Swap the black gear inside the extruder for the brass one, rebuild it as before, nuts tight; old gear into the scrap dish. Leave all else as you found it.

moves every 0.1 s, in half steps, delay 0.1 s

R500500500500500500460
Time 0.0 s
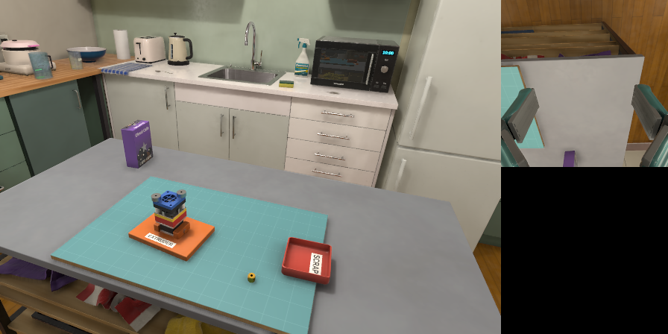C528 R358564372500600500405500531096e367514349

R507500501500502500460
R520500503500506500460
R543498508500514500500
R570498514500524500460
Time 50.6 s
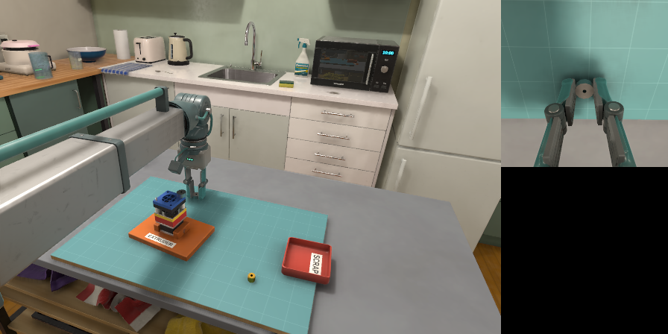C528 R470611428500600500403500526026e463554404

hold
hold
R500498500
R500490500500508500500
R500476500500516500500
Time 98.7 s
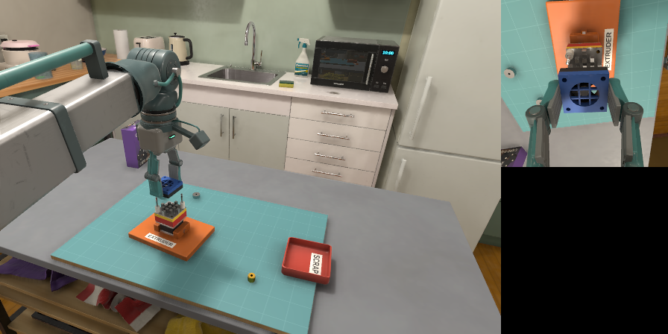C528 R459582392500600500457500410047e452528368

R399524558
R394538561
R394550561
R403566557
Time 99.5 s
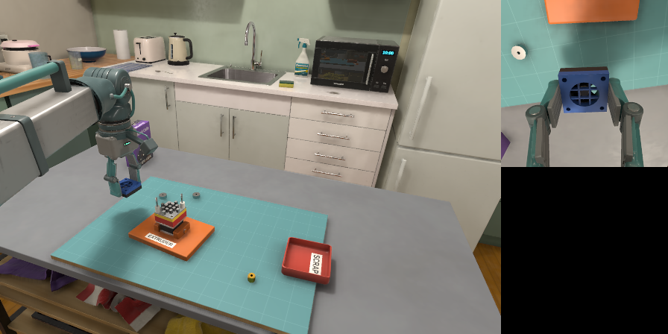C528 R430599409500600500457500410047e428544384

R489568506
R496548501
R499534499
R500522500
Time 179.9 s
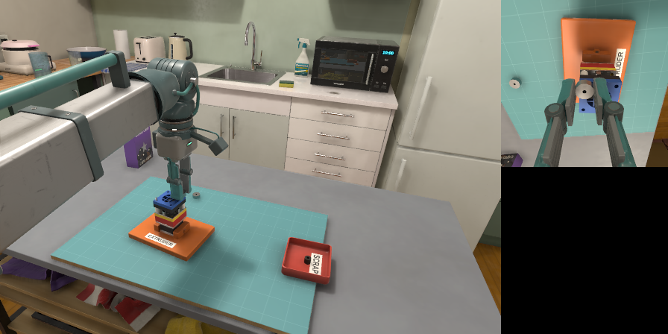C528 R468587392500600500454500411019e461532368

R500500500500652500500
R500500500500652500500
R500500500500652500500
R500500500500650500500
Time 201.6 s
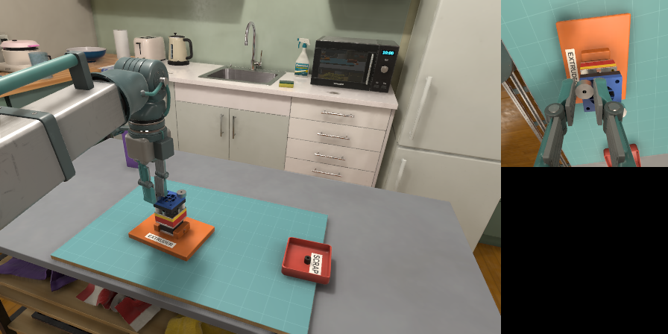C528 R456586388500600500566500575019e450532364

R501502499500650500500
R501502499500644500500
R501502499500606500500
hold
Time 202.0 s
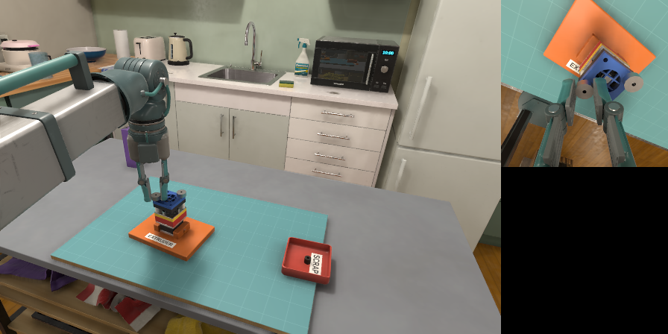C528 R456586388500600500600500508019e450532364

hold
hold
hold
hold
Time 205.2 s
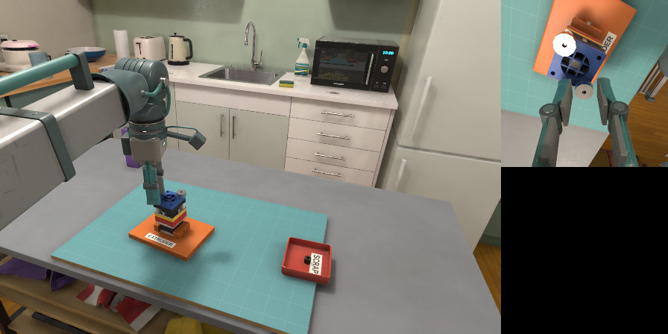C528 R456586388500600500525500403027e450532364

R500498500500352500500
R500498500500360500500
R500500500500398500500
R500500500500442500500
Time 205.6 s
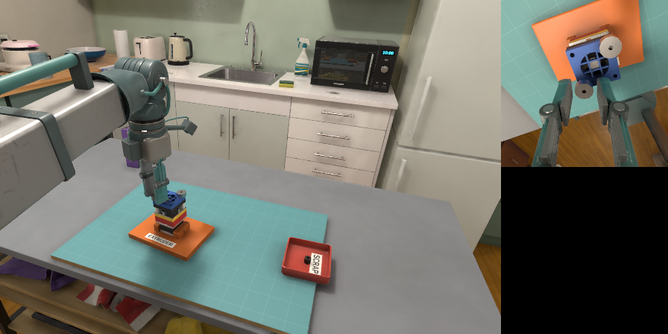C528 R456586388500600500581500441027e450532364

hold
hold
hold
hold
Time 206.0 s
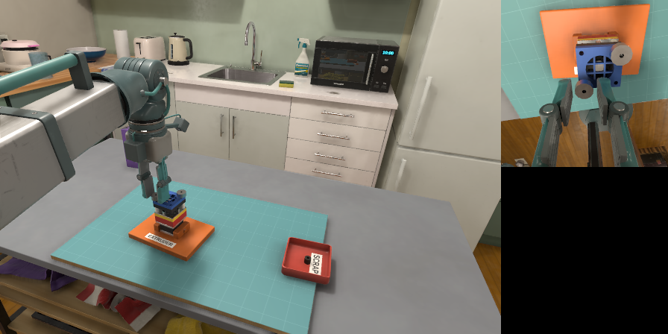C528 R456586388500600500590500456027e450532364

hold
R500500500500500500487
hold
hold
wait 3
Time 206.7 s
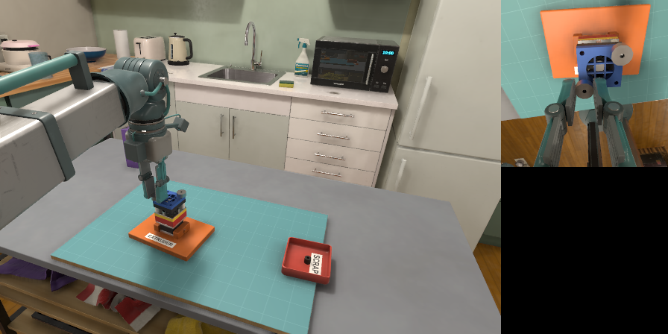C528 R456586388500600500590500456019e450532364

R500500500500524500494
R500500500500570500500
R500500500500610500500
R500500500500636500500
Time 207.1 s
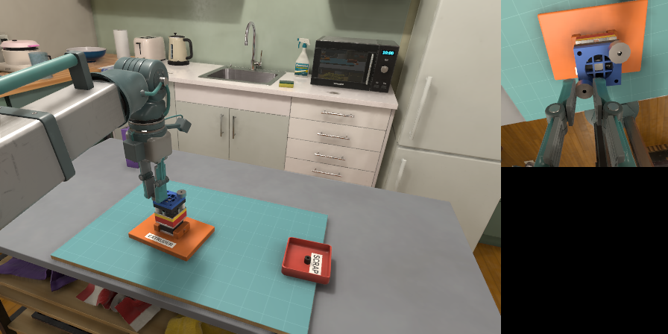C528 R456586388500600500583500445018e450532364

R500500500500644500500
R500500500500648500500
R500500500500650500500
R500500500500650500500
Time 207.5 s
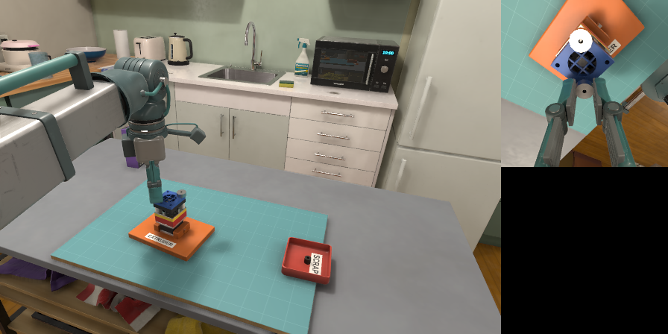C528 R456586388500600500511500401018e450532364

R500500500500650500500
R500500500500650500500
R500500500500652500500
R500500500500652500500
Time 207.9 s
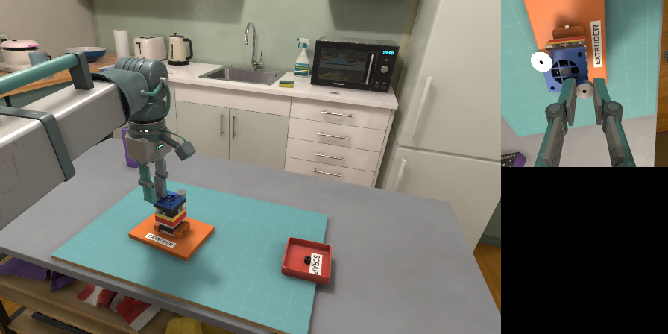C528 R456586388500600500434500425018e450532364

R500500500500652500500
R500500500500650500500
R500500500500650500500
R500500500500650500500
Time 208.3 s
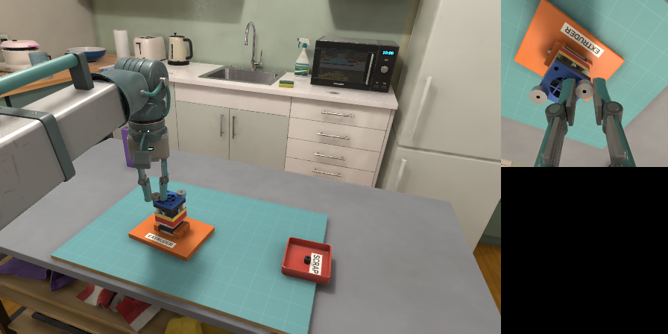C528 R456586388500600500401500489018e450532364

R500500500500650500500
R500500500500650500500
R500500500500650500500
R500500500500652500500
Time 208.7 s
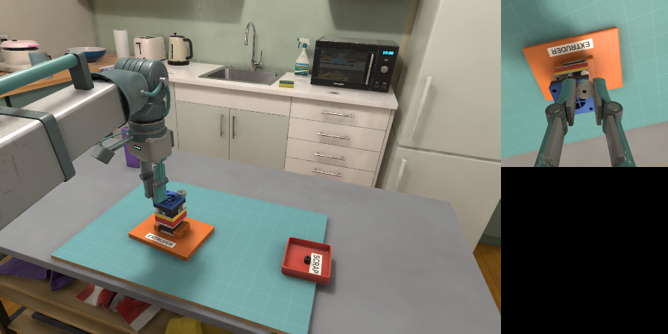C528 R456586388500600500425500566018e450532364

R500500500500652500500
R500500500500652500500
R500500500500650500500
R500500500500650500500
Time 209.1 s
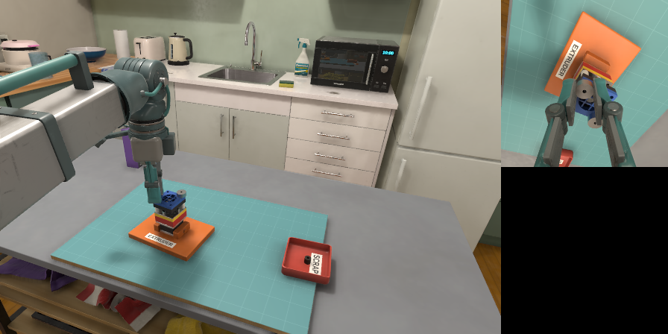C528 R456586388500600500510500600018e450532364

R500500500500650500500
R500500500500650500500
R500500500500650500500
R500500500500650500500
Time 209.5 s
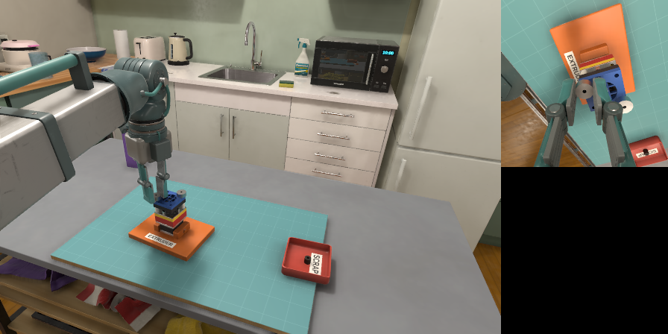C528 R456586388500600500574500568018e450532364

R500500500500626500500
R500500500500582500500
hold
hold
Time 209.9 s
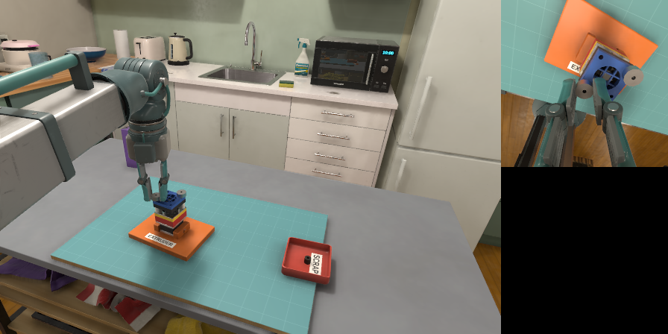C528 R456586388500600500600500500018e450532364

hold
hold
hold
R500500500500490500510
R500500500500476500500
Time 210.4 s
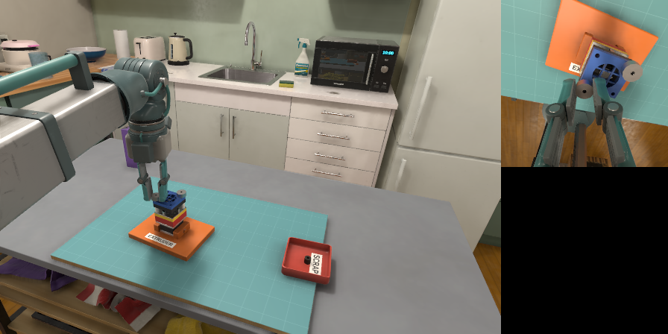C528 R456586388500600500600500497018e450532364

R500500500500438500500
R500500500500400500500
R500500500500372500500
R500500500500358500500
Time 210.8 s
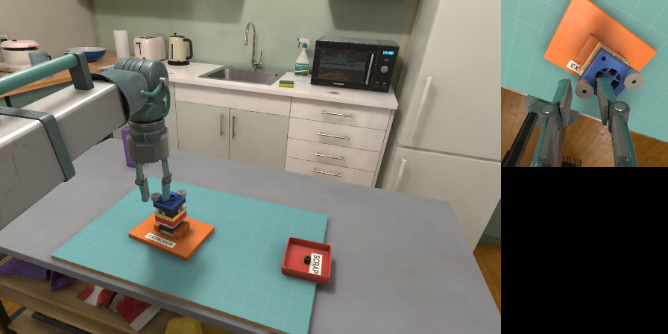C528 R456586388500600500597500524028e450532364

R500500500500354500500
R500500500500352500500
R500500500500352500500
R500500500500352500500
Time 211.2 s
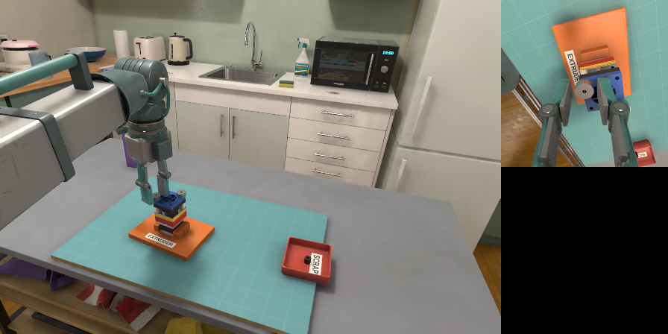C528 R456586388500600500550500586028e450532364

R500500500500352500500
R500500500500352500500
R500500500500352500500
R500500500500352500500
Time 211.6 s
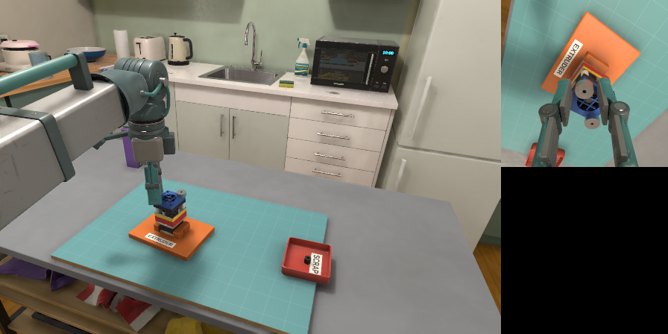C528 R456586388500600500461500592028e450532364

R501500501500352500500
R501500501500352500500
R500500500500352500500
R500500500500350500500
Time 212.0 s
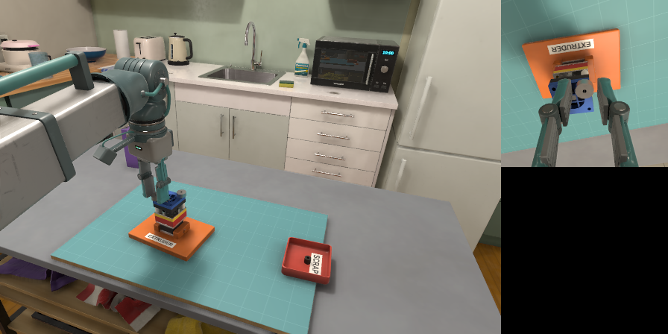C528 R456586388500600500410500544028e450532364

R500500500500350500500
R500500500500352500500
R500500500500352500500
R500500500500352500500
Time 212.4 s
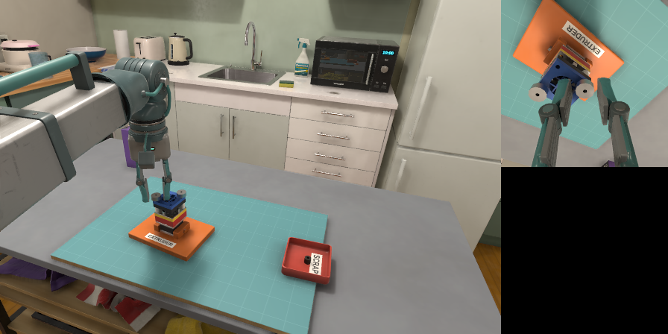C528 R456586388500600500411500454028e450532364

R500500500500352500500
R500500500500352500500
R500500500500352500500
R500500500500352500500
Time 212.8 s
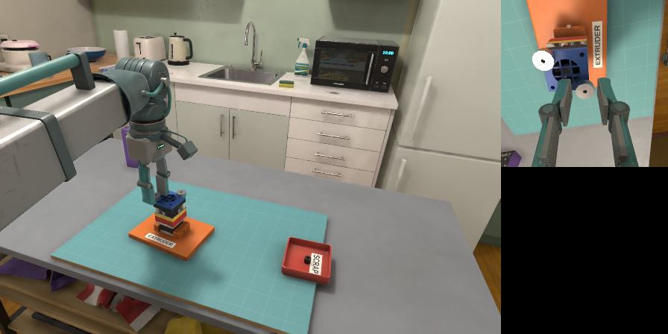C528 R456586388500600500474500404028e450532364

R500500500500352500500
R500500500500352500500
R500500500500352500500
R500500500500358500500
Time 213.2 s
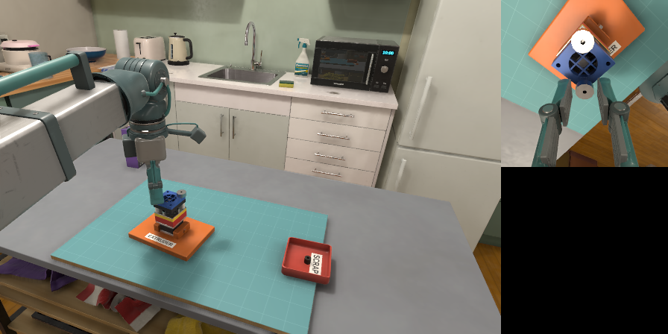C528 R456586388500600499553500415028e450532364

R500500500500396500500
hold
hold
hold
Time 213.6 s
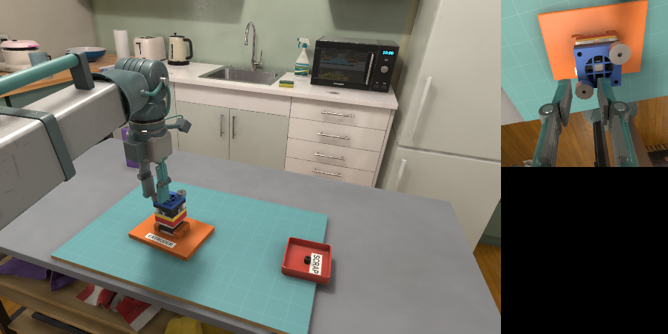C528 R456586388500600499589499455028e450532364

hold
hold
R500500500501500501486
hold
hold
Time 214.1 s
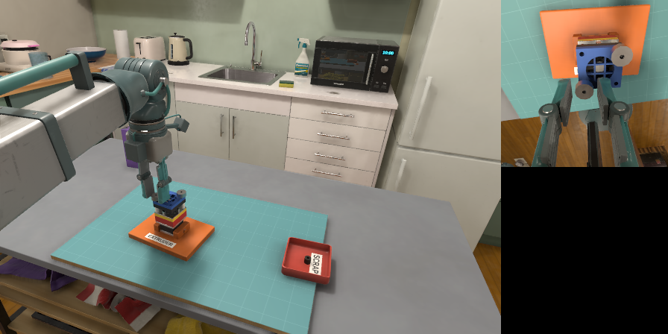C528 R456586388500600500590500456028e450532364

R500500500500500500500
hold
hold
R500500500500500500493
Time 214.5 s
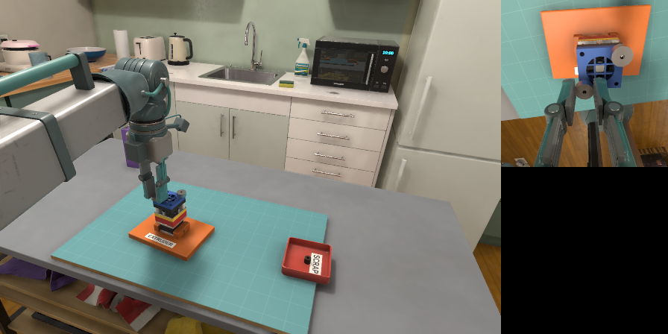C528 R456586388500600500590500456019e450532364

R500500500500500500504
R500500500500524500500
R500500500500570500500
R500500500500610500500
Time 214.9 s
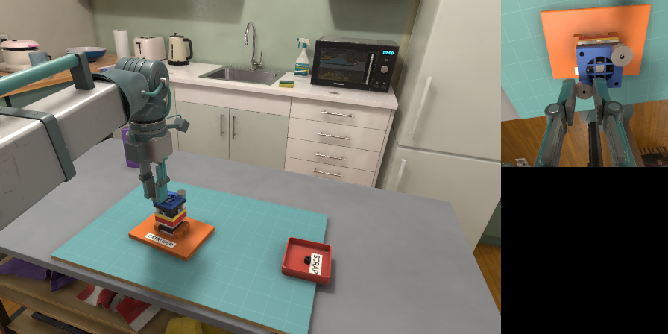C528 R456586388500600500587500450019e450532364

R500500500500636500500
R500500500500644500500
R500500500500648500500
R500500500500650500500
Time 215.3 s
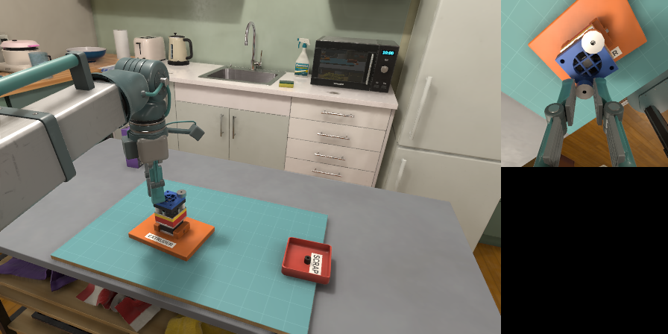C528 R456586388500600500541500409019e450532364

R500500500500650500500
R500500500500634500500
R500500500500604500500
R500500500500578500500
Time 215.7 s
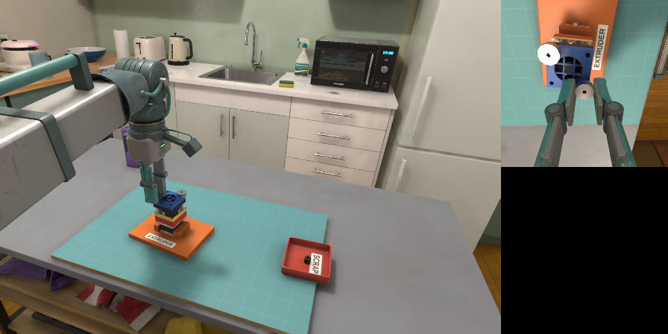C528 R456586388500600500455500411019e450532364

R500500500500560500500
R500500500500554500500
R500500500500550500500
R500500500500566500500
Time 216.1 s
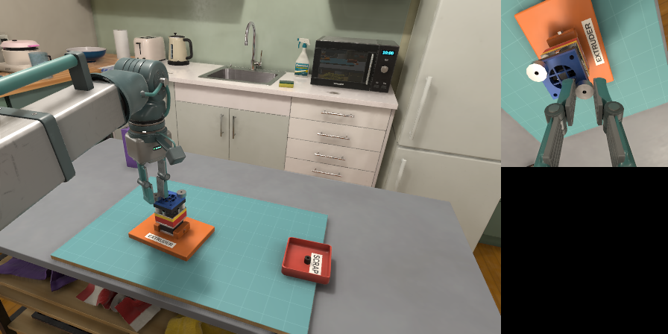C528 R456586388500600500429500430019e450532364

R500500500500596500500
R501500501500624500500
R501500501500640500500
R501500501500648500500
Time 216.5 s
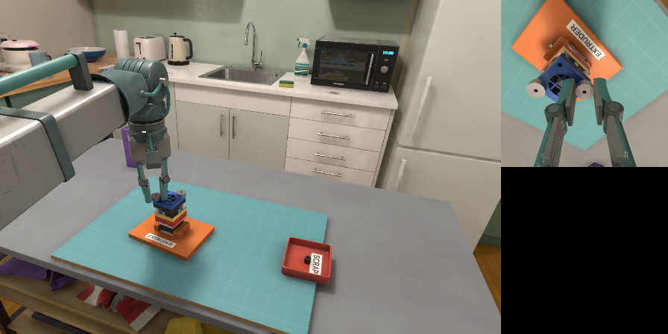C528 R456586388500600500405500470019e450532364

R501500501500650500500
R501500501500634500500
R501500501500604500500
R501500501500576500500
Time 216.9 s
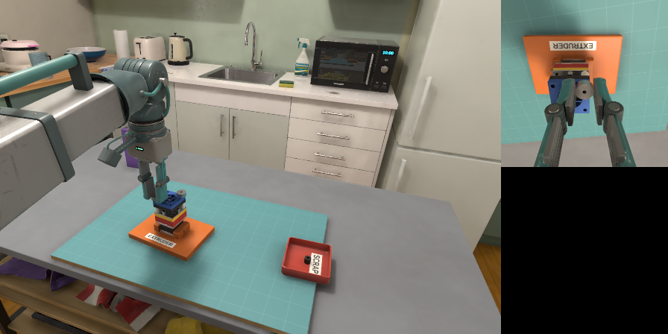C528 R456587388500600500416500555019e450532364

R501500501500560500500
R501500501500554500500
R501500501500550500500
R501500501500566500500
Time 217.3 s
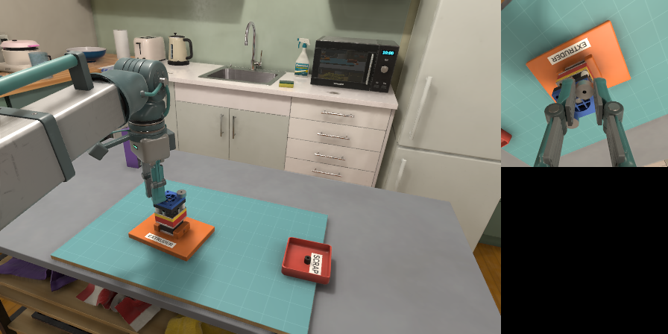C528 R456587388500600500440500580019e450532364

R501500501500596500500
R501500501500624500500
R503500500500640500500
R503500500500646500500
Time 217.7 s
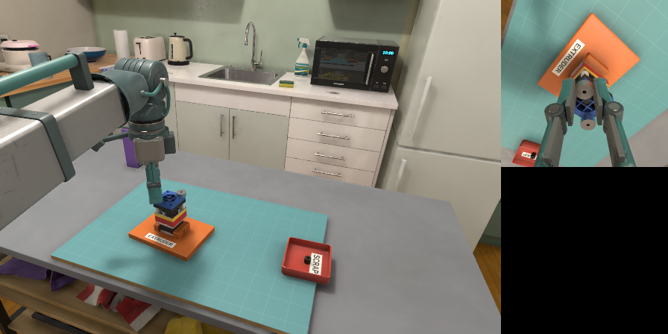C528 R456587388500600500490500599019e450532364

R503500500500650500500
R503500500500634500500
R503500500499604499500
R501500499499576499500
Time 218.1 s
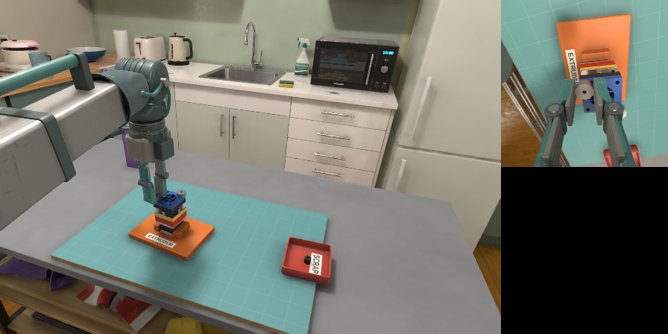C528 R456587388500600500563500578019e450532364

R501500499499560499500
R501500499500554500500
R501500499500552500500
R501500499500566500500
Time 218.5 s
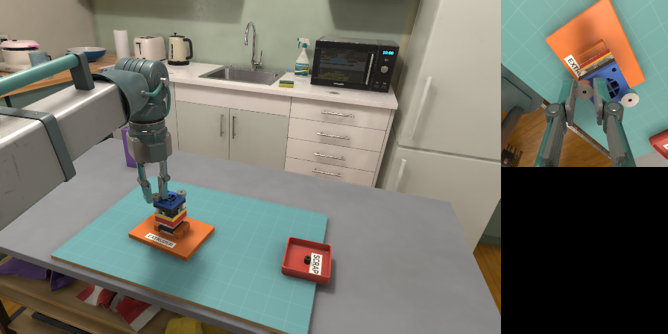C528 R456587388500600500584500554019e450532364

R501500499500596500500
R501500499500598500500
R501500499500570500500
R501500499499536499500
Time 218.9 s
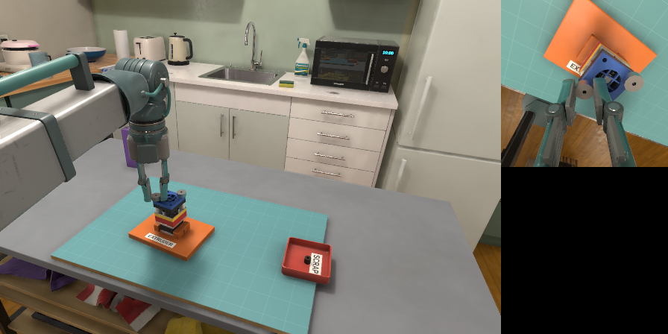C528 R456587388500600500600500507019e450532364

hold
hold
hold
R501500499500500500500
